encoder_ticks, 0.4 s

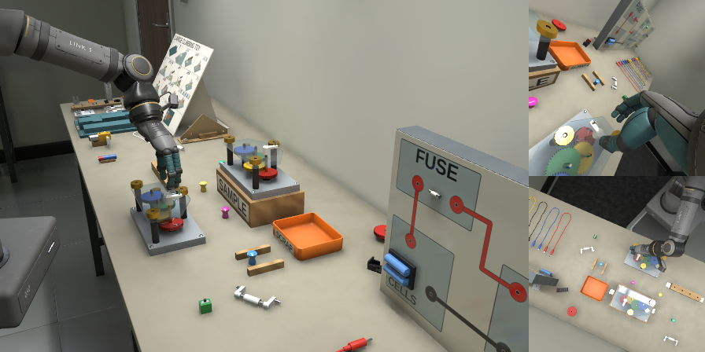R joints -9 5 18 110 -41 70 106, 444 68 930, 0 0 -100, 45 -89 0, 35, tips 13 15 104, 18 62 105, 3 63 105. Torso joints 443. Base. Camera 531 -839 1321, 10 91 -40, 99 -11 -1
1950,2107,2249,3305,1578,2844,3258,35,13,15,104,18,62,105,3,63,105,443,0,0,2048

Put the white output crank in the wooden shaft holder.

1940,2162,2244,3269,1580,2893,3348,24,13,20,104,18,57,105,3,59,105,443,0,0,2048
